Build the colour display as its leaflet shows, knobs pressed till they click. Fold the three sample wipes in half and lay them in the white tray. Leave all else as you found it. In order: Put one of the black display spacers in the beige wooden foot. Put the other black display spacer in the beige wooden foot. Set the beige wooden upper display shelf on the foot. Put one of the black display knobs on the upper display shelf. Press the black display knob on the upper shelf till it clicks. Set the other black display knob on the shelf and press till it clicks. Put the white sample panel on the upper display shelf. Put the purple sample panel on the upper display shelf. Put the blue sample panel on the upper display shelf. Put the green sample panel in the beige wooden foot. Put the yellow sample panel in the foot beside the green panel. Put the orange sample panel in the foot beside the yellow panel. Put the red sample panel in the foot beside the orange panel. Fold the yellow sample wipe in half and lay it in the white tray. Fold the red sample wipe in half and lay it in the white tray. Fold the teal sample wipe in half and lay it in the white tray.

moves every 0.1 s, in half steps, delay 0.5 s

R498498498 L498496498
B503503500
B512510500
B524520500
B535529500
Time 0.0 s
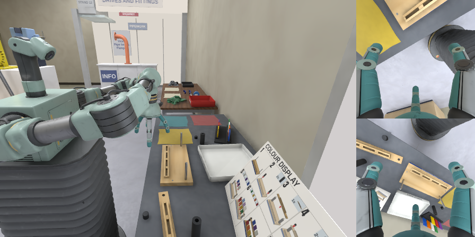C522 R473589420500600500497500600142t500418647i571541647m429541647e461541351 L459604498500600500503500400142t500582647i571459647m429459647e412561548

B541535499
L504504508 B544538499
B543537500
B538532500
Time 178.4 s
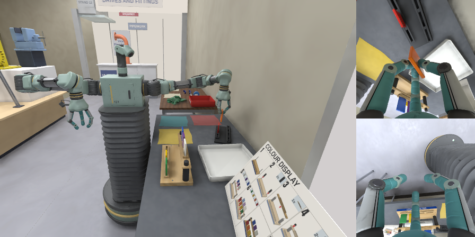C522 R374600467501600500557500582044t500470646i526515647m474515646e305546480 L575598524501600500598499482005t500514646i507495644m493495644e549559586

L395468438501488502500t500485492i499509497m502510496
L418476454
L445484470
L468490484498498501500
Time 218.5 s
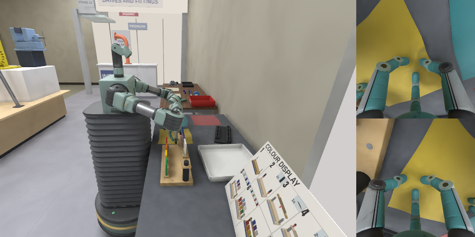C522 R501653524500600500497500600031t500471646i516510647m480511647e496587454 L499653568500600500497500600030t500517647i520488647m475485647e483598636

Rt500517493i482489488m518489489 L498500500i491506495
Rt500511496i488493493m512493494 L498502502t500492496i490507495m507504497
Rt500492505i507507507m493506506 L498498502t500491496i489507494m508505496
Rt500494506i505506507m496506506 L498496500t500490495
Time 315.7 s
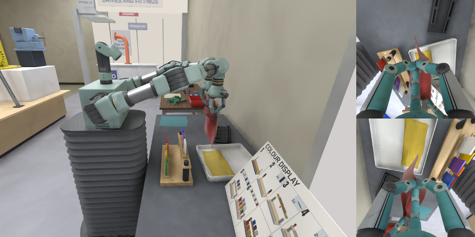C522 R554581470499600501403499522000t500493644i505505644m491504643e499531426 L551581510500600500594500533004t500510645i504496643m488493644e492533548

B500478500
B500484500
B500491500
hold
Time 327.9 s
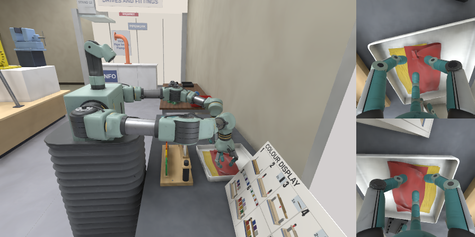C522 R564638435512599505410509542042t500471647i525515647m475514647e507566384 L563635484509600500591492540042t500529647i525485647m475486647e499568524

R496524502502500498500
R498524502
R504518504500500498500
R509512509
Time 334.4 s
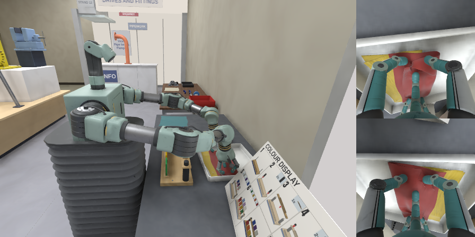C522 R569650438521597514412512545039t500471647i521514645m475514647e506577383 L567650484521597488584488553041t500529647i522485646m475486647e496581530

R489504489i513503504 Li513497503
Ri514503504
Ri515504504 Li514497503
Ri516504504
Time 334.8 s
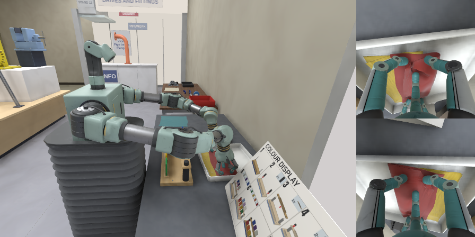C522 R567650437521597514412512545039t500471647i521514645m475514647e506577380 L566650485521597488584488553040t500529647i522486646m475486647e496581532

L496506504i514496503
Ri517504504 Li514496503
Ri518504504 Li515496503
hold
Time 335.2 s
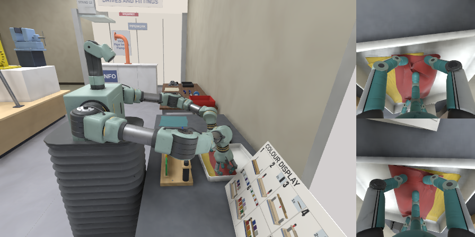C522 R566650436521597514412512545039t500471647i521514646m475514647e505577379 L565650485521597488584488553041t500529647i523486646m475486647e495581533

R498500494i519504504 L496500504i515496503
R498494496i520504503 L498494504i516496503
R498482496i520504503 L498482504
R498472496498498502500 L498470502
R498464498494498504500i514502502 L498462498504502502500i508498502
R498458502492496505500i506501501 L496456494508506505500i494501499
R494454506488498507500i491498499 L493456492511510509500i488503498
R492452505485496509500i486497498 L489454491515512511500i489503498
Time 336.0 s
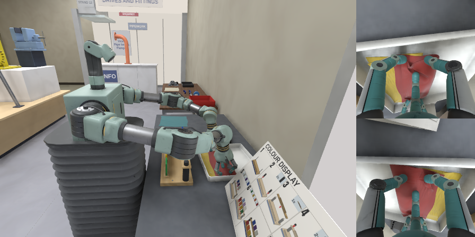C522 R566649436520597514412512546043t500471647i526515647m475514647e505577379 L565649485521597488584488553044t500529647i528485647m475486647e495581533

R492456505485496511500i486497498 L489458491515510511500
R492460503485498511500i492498498 L489460491513510509500i497501499
R492468503487498509500 L491468491511508509500
R494474504 L492474494510506507500
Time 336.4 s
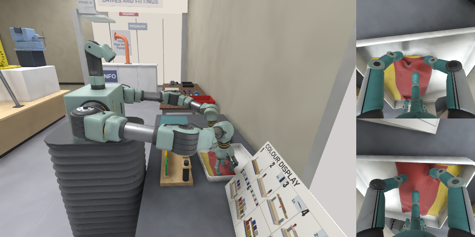C522 R566645436518598511411512544052t500471647i541518649m475514647e506573379 L565644485519598490585488552048t500529647i534483649m475486647e496578533

R494482502494498504500
L494490498504502502500
R496494500
hold
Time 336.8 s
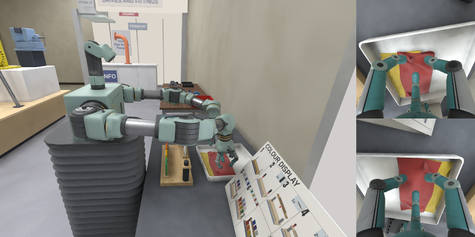C522 R565638436512599503410510542042t500471647i526515647m475514647e507567385 L563638484513599497588489546043t500529647i526485647m475486647e498571528

hold
R494502498500502502500t500503500i498499500m503498500
R490508495t500505500i496498500m505497500
R487514491502504506500t500505500i496498500
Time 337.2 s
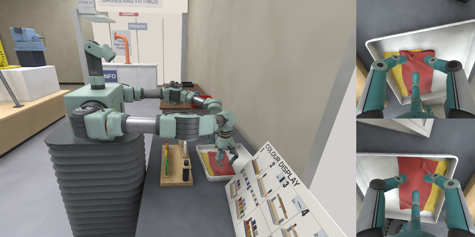C522 R564636436510599500409509541042t500471647i526514647m475514647e507564388 L563636483511599500590490543042t500529647i526485647m475486647e499568525

R485520489501506508500t500501500i499500500m502499499
R483524487501508510500t500506498i493496497m508496497
R481526485501508510500t500501500i498499500m501500500
R481526485499508510500t500504499i495497499m505497499
R483528487499508510500t500498501i501501501m497501501
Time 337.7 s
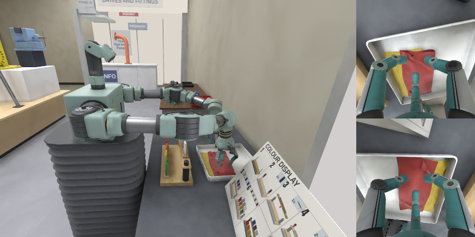C522 R564636436509600500409509541037t500474647i524513647m477513647e507565388 L563636483511599501590490543042t500529647i526485647m475486647e499568524

R485530489i501501501
R488530493t500498501
R492528495
R494526498
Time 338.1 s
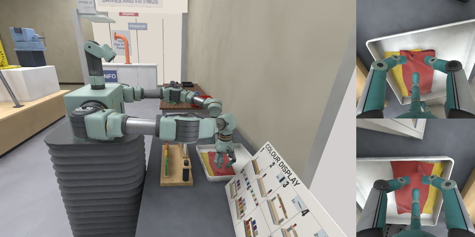C522 R562640434505600500411504545026t500479646i519511645m483510645e507567387 L563636483511599501590490543042t500529647i526485647m475486647e499568524

R496520498
R496514500
R496508500
hold
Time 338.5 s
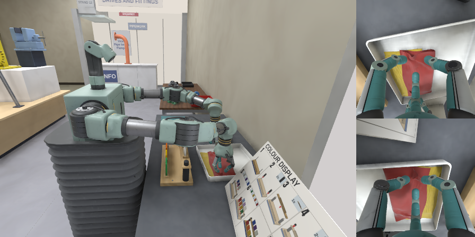C522 R560645433500600500412500548029t500477647i519511646m481511646e507570387 L563636483511599501590490543042t500529647i526485647m475486647e499568524

hold
hold
hold
Rt500506500i496497500m504498500
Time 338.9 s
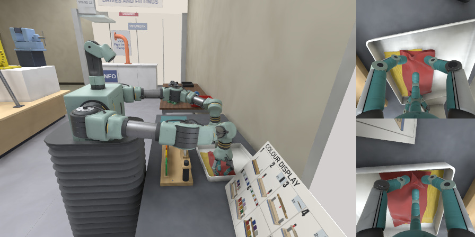C522 R559649432500600500412500548030t500477647i520511647m480511646e507573387 L563636483511599501590490543042t500529647i526485647m475486647e499568524

hold
Rt500506500i496497500m504498500
Rt500506500i495498500m504498500
Rt500506500i495498500m504498500
Rt500506500i495497500m504498500
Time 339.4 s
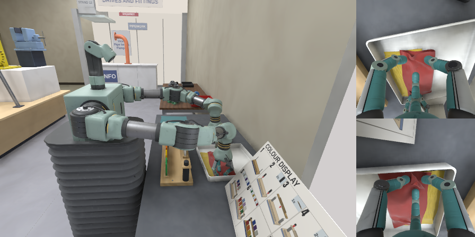C522 R559650432500600500412500548029t500477647i519511647m480511646e507573387 L563636483511599501590490543042t500529647i526485647m475486647e499568524

Rt500506500i495497500m504498500
Rt500506500i495497500m504498500
Rt500506500i495497500m504497500
Rt500506499i495497499m504497500
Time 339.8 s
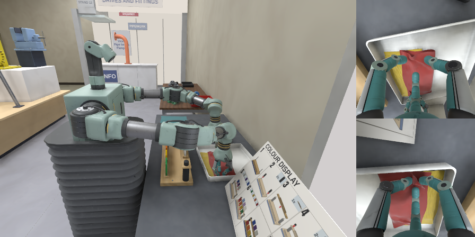C522 R559650432500600500412500548014t500487647i513508647m486508647e507573387 L563636483511599501590490543042t500529647i526485647m475486647e499568524

Rt500507499i494496499m505497500
Ri497497498m505497499
Rt500503498m506497499
Rm507496499
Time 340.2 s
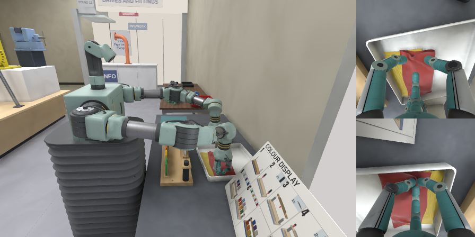C522 R559650432500600500412500548004t500492648i509506648m490506647e507573387 L563636483511599501590490543042t500529647i526485647m475486647e499568524

hold
Rt500507497i492495496m506497496
Rt500513494i486492492m512494491
Rt500517491i480488487m518491486
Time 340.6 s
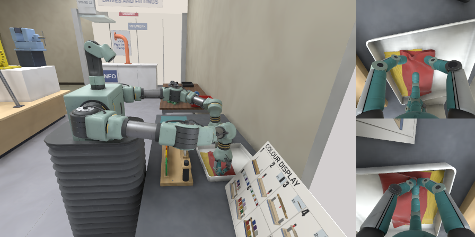C522 R559650432500600500412500548001t500494649i509507649m493504648e507573387 L563636483511599501590490543042t500529647i526485647m475486647e499568524

Rt500517490i480487486m519489486
hold
hold
Rt500516491
hold
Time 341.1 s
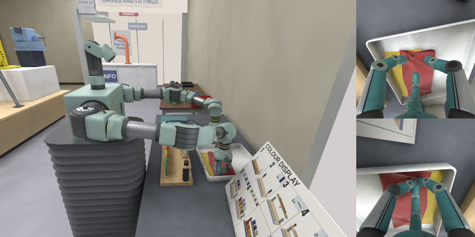C522 R559650432500600500412500548000t500495648i509506648m494503648e507573387 L563636483511599501590490543042t500529647i526485647m475486647e499568524

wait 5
R496496498502496500500
R492492495502492500500
R490488493500486500500
R487486491500480500500
R485486489500472500500
R481490487500468500500
R483492487500468500500
R483494487500470500500
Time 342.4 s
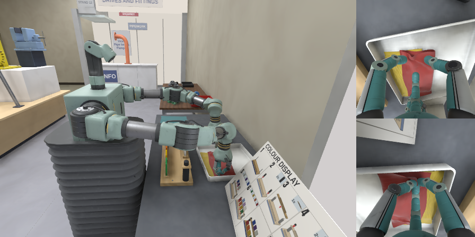C522 R559649432500600500410500545000t500495648i509507648m494504648e507573386 L563636483511599501590490543042t500529647i526485647m475486647e499568524

R487494491500476500500
R488494493500482500500
R492496495
R494496498500494500500
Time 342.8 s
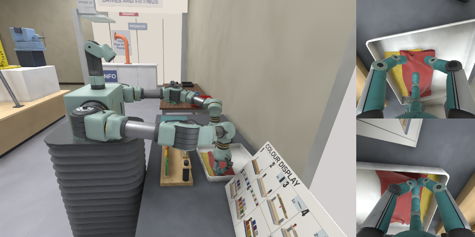C522 R557648430500600500405500532000t500495648i509507648m494504648e507571383 L563636483511599501590490543042t500529647i526485647m475486647e499568524

hold
hold
hold
R496496500i481487487m518489487
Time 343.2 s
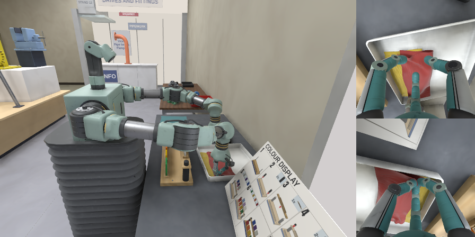C522 R555648429500600500402500520000t500495648i509507648m494504648e506570381 L563636483511599501590490543042t500529647i526485647m475486647e499568524

Rt500508494i487491491m511493491
R494494500t500494498i500498496m498501497
Rt500484499i509504498m488507499
R494494500t500483500i511505500m487509501
Ri510506501m489507501
R496494500t500496500i505503501m495503500
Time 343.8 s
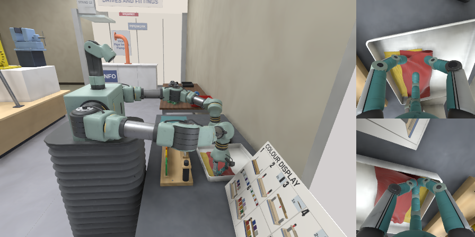C522 R555648428500600500402500518000t500495648i509507648m494504648e506570380 L563636483511599501590490543042t500529647i526485647m475486647e499568524

R494494500i504502501
Rt500501500i504501501
hold
hold
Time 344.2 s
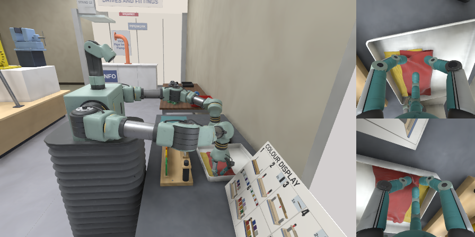C522 R555647428500600500402500518025t500478647i516510646m482510647e506570380 L563636483511599501590490543042t500529647i526485647m475486647e499568524

Ri503501501
hold
Ri504500501
hold
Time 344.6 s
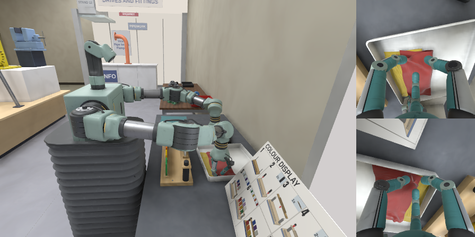C522 R554647429500600500402500518028t500478646i518511646m481511646e506569379 L563636483511599501590490543042t500529647i526485647m475486647e499568524

R498490500500502498500
R498480500
R500466502500506498500
R501454508500508500500i502500501
R503450516500512500500i499500500
R504450524500514500500i498500499
R506456526500514500500i497500499
R506462526500514500500
R505470520500512500500
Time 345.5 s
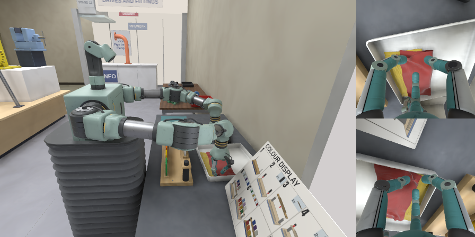C522 R554645429500600500402500519029t500478646i521511647m481511646e506568379 L563636483511599501590490543042t500529647i526485647m475486647e499568524

R503476516
R499484510500506500500
hold
hold
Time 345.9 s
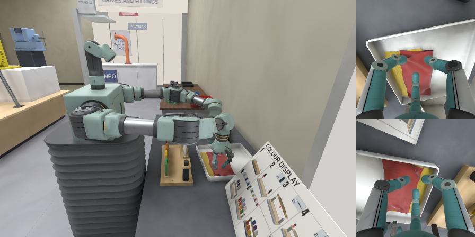C522 R555637432500600500403500526029t500478646i520511646m481511646e506564381 L563636483511599501590490543042t500529647i526485647m475486647e499568524

hold
hold
R496500498t500505500i496498500m503498500
R496504494500502500500
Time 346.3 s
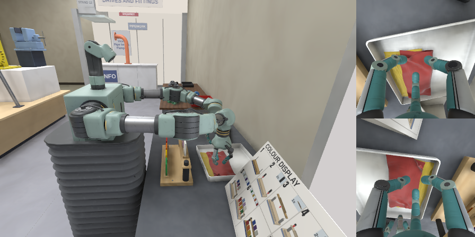C522 R557633434500600500405500531028t500478646i519511646m481511646e507562384 L563636483511599501590490543042t500529647i526485647m475486647e499568524

R497510490500506500500t500505500i496498500m504498500
R497514488500508500500t500505500i496497500m504498500
R495516488500508500500t500505500i496497500m504498500
R495518486500508500500t500505500i496497500m504498500
R495518486498510500500t500505500i496498500m504498500
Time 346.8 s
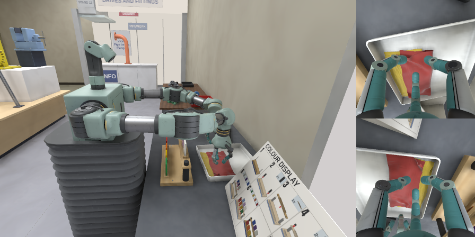C522 R557633435500600500405500532024t500481647i517510646m482511646e507562385 L563636483511599501590490543042t500529647i526485647m475486647e499568524

R495518486498510500500t500505500i496498500m504498500
R495518488500510500500t500505500i496498500m504497500
R495520488500510500500t500505500i496497500m504497500
R495520488500510500500i496497500m504497500
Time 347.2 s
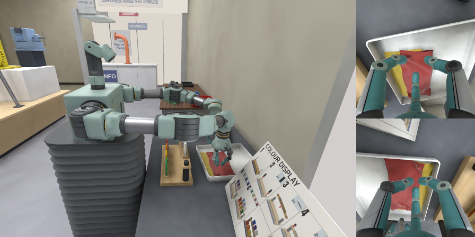C522 R556636433500600500406500535013t500487647i513507647m486508646e507563383 L563636483511599501590490543042t500529647i526485647m475486647e499568524

R497520488500510500500i495497500m505497500
R497520490500508500500t500503499i497498499m502499499
R498520494500508500500t500506497i494496496m506497496
R500522498i494496496m506497496
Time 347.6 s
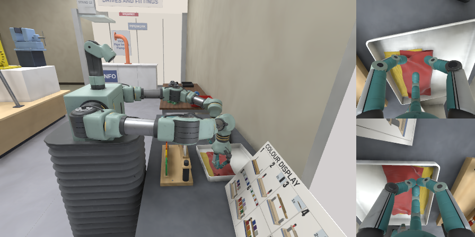C522 R556639431500600500409500540002t500493647i509505647m491505647e507565382 L563636483511599501590490543042t500529647i526485647m475486647e499568524

R502522502500504500500i494496496
R502520504
R504520506500502498500t500508496i492495495m507495496
R504518506t500512494i487492492m512492493
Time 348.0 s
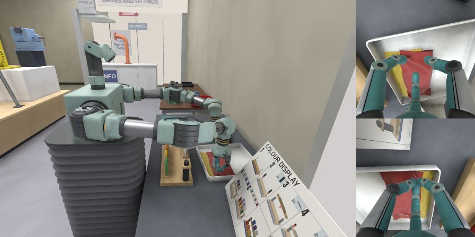C522 R556643429500600500411500545000t500493648i507504648m492505647e506567381 L563636483511599501590490543042t500529647i526485647m475486647e499568524

R504516506t500514493i484490490m515491491
R502510504
R502508502
hold
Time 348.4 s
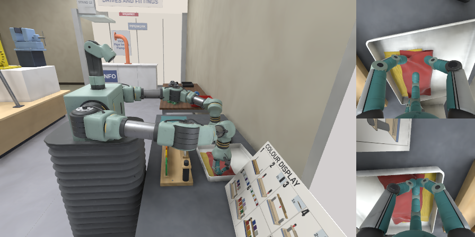C522 R557647429500600500412500547000t500494647i507504647m493505647e506571382 L563636483511599501590490543042t500529647i526485647m475486647e499568524

hold
hold
hold
hold
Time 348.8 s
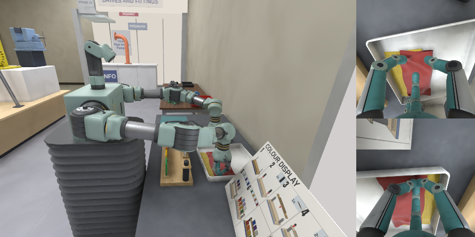C522 R558650430500600500412500547000t500495647i506505647m494505647e506572383 L563636483511599501590490543042t500529647i526485647m475486647e499568524

hold
R496500500
hold
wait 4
R498492500
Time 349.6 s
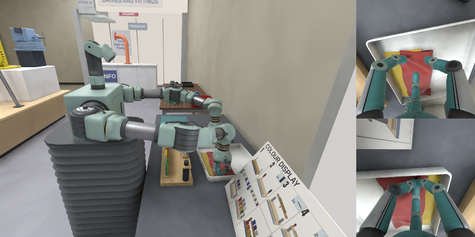C522 R558650430500600500412500547000t500495647i506504647m494505647e507573384 L563636483511599501590490543042t500529647i526485647m475486647e499568524

R498486498
R498474498
R496466500
R496470500
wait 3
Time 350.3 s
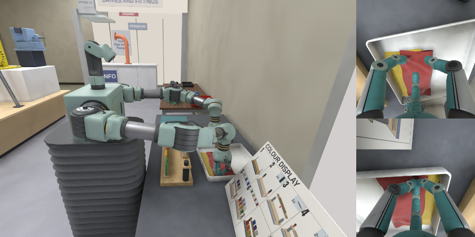C522 R558649430500600500412500547000t500495647i506505647m494505647e507572383 L563636483511599501590490543042t500529647i526485647m475486647e499568524

hold
Rt500511493i486491490m513491491
Rt500505497i493495496m506495496
R498498502t500503498i495496497m504497498
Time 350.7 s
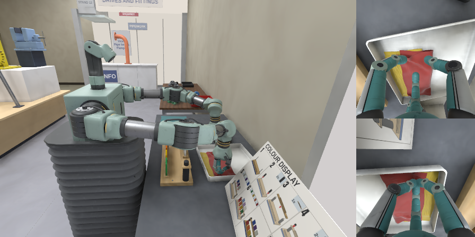C522 R558646430500600500412500547000t500495647i506505647m494505647e507570383 L563636483511599501590490543042t500529647i526485647m475486647e499568524

Ri495497497
R498498502t500504497m504497497
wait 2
Ri495497497
hold
R496494502t500504498i496498497m504498498 Lt500504500i503498500m496497500
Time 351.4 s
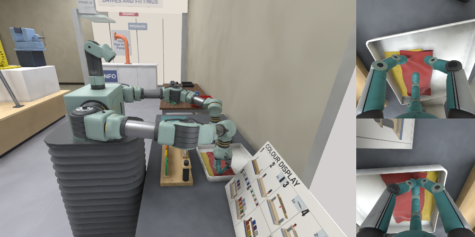C522 R558646430500600500412500547000t500494647i506505647m493504647e507570383 L563636483511599501590490543042t500529647i526485647m475486647e499568524

R496488502500498500500t500492501i506503500m495503501 L496492502500502500500t500513500i511494500m489493500
R496478504500496500500t500472502i524514502m477514502 L494486504500502502500t500519500i516490500m483490500
R498464506500494500500t500463500i535520500m466520500 L490476505500504504500
R497452508500490500500t500467498i530517499m471517499 L486468505500506504500
R497444510500490500500 L484462507500508506500
R495442510500488502500t500492499 L484460507500508506500
R497442510500488500500 L482460507500508506500i501500500
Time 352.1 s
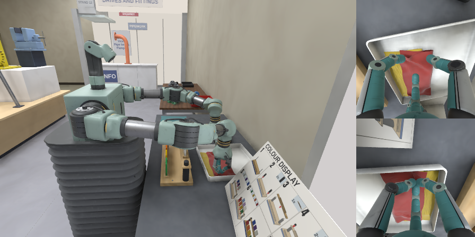C522 R558645430500600500412500547016t500483648i513508648m487508648e507569383 L563635484510599500590491543065t500541647i534480647m465480647e499568525

R497442510500488500500t500500501i500499500m499500500 L482460507500508506500
R497442512500488500500t500501500i500499500 L482462507500510506500
R495440514500488500500 L480462505500510506500
R495440514500488500500 L480460505500512506500
